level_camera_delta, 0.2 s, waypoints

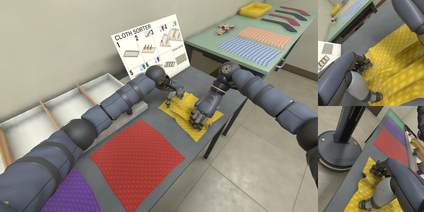R 193 509 383, -2 100 -1, -71 -2 -71, 76, tips 15 -1 124, 21 90 125, 4 90 125, -12 90 122, -27 92 108. L 74 508 508, 1 100 1, -71 2 -70, 71, tips 15 -4 125, 21 -90 126, 4 -90 126, -13 -91 122, -28 -92 108. Base. Head 0 47. Camera 518, 0 73 68, 100 0 0

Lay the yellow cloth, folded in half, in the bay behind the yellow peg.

R500501500500500500480t500510500i500501499m500499500r500500500l500500500 L500500500500500500499t500499500i500500500m500499500r500500500l500500500 B500500500
